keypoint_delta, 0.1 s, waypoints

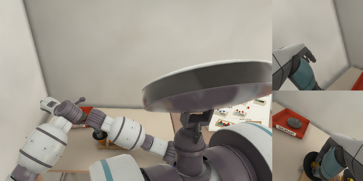R -176 884 821, 1 100 -1, 9 0 100, 7, tips 21 39 153, 24 76 155, 9 55 79. L -412 699 787, -28 86 42, 84 43 -32, 72, tips 21 5 153, 21 -121 154, 9 -55 93. Base. Camera 980, 2 57 82, 100 -4 0

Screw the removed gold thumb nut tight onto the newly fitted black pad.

R498501501501499495502499504t500499500i500502500m500499500 L498500501506502498497500501t500501500m500500500 B500500500
